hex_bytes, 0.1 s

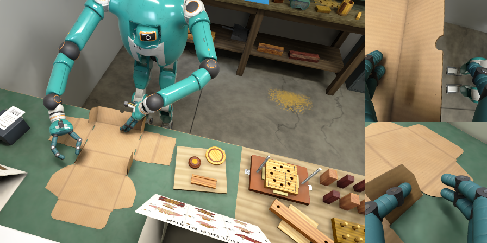R -412 907 487, 38 47 -80, -83 -21 -52, 41, tips 0 -30 145, 12 29 146, -12 29 146. L -202 924 709, -59 77 25, 16 -19 97, 120, tips 0 69 145, 12 -68 146, -12 -68 147. Base. Camera 962, 6 80 60, 100 -7 0

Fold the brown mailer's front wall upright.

7EE77D89B8468237AEAB6800800800800800800800800800800800800800800800139800800800800800800800800800800800800
